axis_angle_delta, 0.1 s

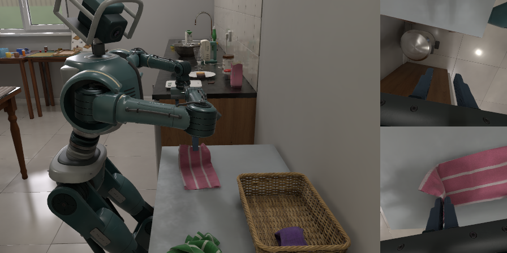R 349 44 854, 1 6 -100, 12 -99 -6, 5. L 302 348 891, 0 0 -100, -100 1 0, 40. Base. Camera 318 -1151 1395, 1 93 -36, 100 -1 -1

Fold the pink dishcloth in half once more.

right position: 0.5 -5.2 0.5; rotation: 0.99 0.11 -0.10 10.2; gripper: 0.0
left position: 0.0 0.0 0.0; rotation: 1.00 -0.02 -0.02 0.1
base: 0.0 0.0 0.0
